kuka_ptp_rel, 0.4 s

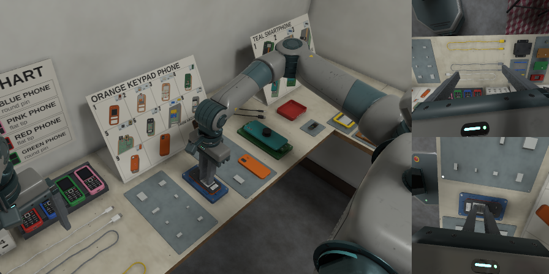R joints 92 25 -101 112 -93 80 4, 524 -62 838, 0 0 -100, 99 -12 0, 20. L joints 109 62 -96 98 101 -100 37, 575 429 1027, 0 0 -100, 0 100 0, 128. Torso joints 632. Base. Camera 134 476 1616, 44 -59 -67, -78 -63 4

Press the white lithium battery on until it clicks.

R: PTP_REL {A1 2.48, A2 0.88, A3 0.29, A4 1.51, A5 2.26, A6 0.45, A7 0.23}
L: PTP_REL {A1 0.51, A2 0.05, A3 0.20, A4 0.11, A5 0.28, A6 -0.51, A7 0.14}
SET_torso({t1 -4.5})
